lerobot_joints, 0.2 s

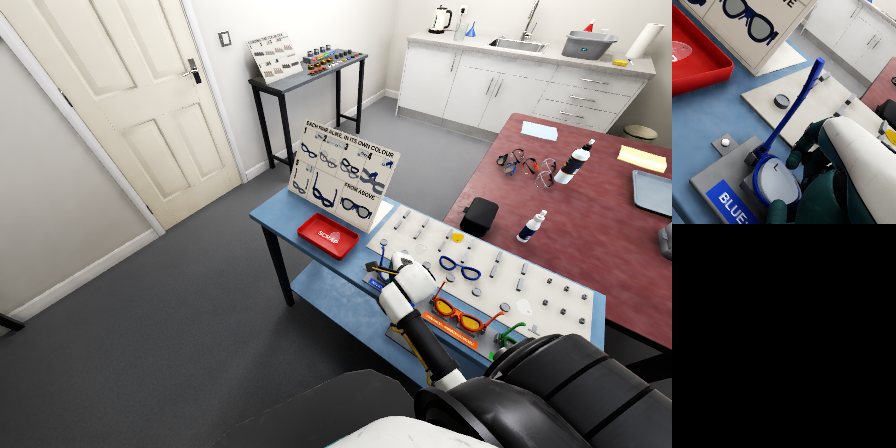R joints -15 17 110 -9 -59 53, 385 -350 25, 17 9 -98, 78 -62 8, 20, tips 17 22 107, 17 70 108, 6 44 64, -10 41 57, -22 42 52. Torso joints 462. Base. Head -23 47. Camera 63 -35 714, 63 -26 -73, -39 -92 0
{"j1.pos": -15.2, "j2.pos": 16.8, "j3.pos": 109.7, "j4.pos": -9.0, "j5.pos": -58.6, "j6.pos": 53.3, "grip.pos": 20, "thumb_x.pos": 17.1, "thumb_y.pos": 22.2, "thumb_z.pos": 106.9, "index_x.pos": 16.9, "index_y.pos": 69.7, "index_z.pos": 107.9, "middle_x.pos": 6.0, "middle_y.pos": 43.9, "middle_z.pos": 64.4, "ring_x.pos": -10.3, "ring_y.pos": 41.5, "ring_z.pos": 57.2, "little_x.pos": -21.8, "little_y.pos": 41.5, "little_z.pos": 51.9, "t1.pos": 462.4, "forward.pos": 0.0, "left.pos": 0.0, "turn_left.pos": 0.0, "pan.pos": -22.9, "tilt.pos": 47.1}

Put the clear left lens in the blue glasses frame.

{"j1.pos": -14.9, "j2.pos": 16.4, "j3.pos": 108.7, "j4.pos": -9.3, "j5.pos": -57.9, "j6.pos": 53.2, "grip.pos": 5, "thumb_x.pos": 16.1, "thumb_y.pos": 25.2, "thumb_z.pos": 104.9, "index_x.pos": 18.0, "index_y.pos": 65.3, "index_z.pos": 106.4, "middle_x.pos": 6.0, "middle_y.pos": 44.9, "middle_z.pos": 64.5, "ring_x.pos": -10.3, "ring_y.pos": 42.5, "ring_z.pos": 57.2, "little_x.pos": -21.3, "little_y.pos": 41.1, "little_z.pos": 52.0, "t1.pos": 462.4, "forward.pos": -0.1, "left.pos": -0.1, "turn_left.pos": 0.0, "pan.pos": -22.9, "tilt.pos": 47.1}
